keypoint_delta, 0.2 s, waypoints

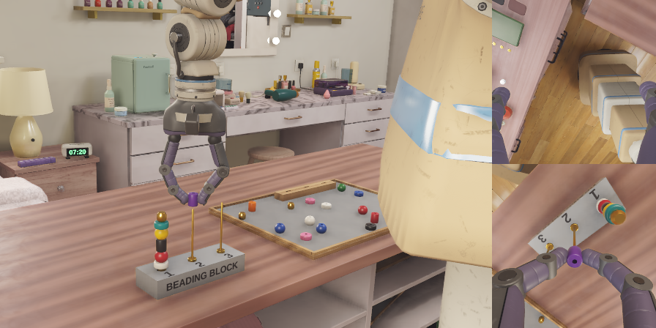R -70 273 861, 0 100 0, -100 0 1, 11, tips 0 -13 146, 0 14 146. L -259 103 442, 0 100 0, 35 0 94, 126, tips 0 75 146, 0 -74 147. Base. Camera 410, 1 25 97, 100 -4 0

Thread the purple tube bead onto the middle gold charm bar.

R500504500490500499511500499t500504498i500492497 L500500500 B500500500
